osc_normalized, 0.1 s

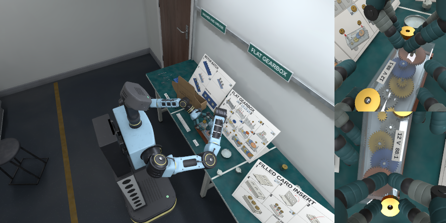R 546 -49 100, -2 14 -99, 99 14 0, 0, tips 19 -10 128, 19 5 127, -19 17 131, -19 -17 130. L 535 23 88, 38 -76 -53, -90 -45 0, 75, tips 19 45 131, 19 -46 131, -19 -40 132, -19 39 132. Base. Camera -24 -658 1259, 24 60 -76, 91 -42 -4

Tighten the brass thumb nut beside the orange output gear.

[0.018, 0.000, -0.002, 0.000, 0.001, -0.263, 1.00, 0.000, 0.000, 0.000, 0.000, 0.000, 0.000, 0.000, 0.000, 0.000, 0.000, 0.000, 0.000, 0.000, 0.000, 0.000, 0.000, 0.000, 0.000, -0.34, 0.000, 0.000, 0.000, 0.000, 0.000, 0.000, 0.000, 0.000, 0.000, 0.000, 0.000, 0.000, 0.000, 0.000, 0.000]
